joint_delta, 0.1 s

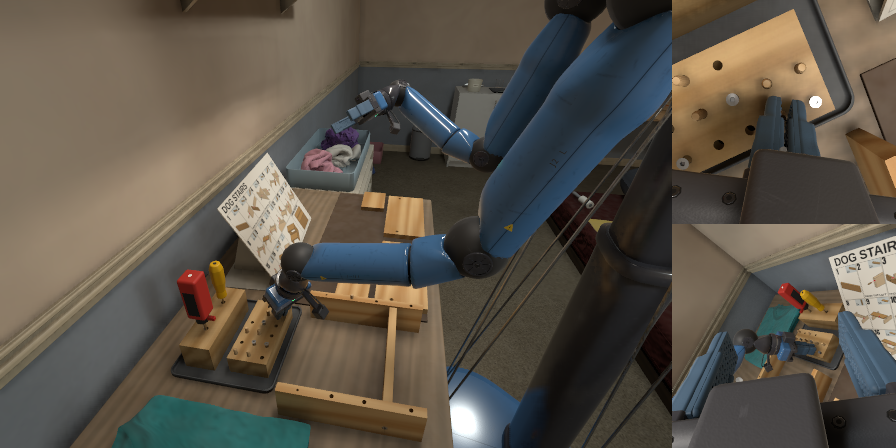R joints 23 10 109 76 -90 -26, 552 -182 437, 49 85 -21, 65 -51 -56, 86. L joints 2 13 66 14 -57 -33, 586 192 71, 38 -18 -91, -43 -90 0, 7. Torso joints 833. Base. Camera 254 707 681, 29 -80 -52, -94 -34 0

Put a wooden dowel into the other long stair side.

L500500500500500500493 B500500500
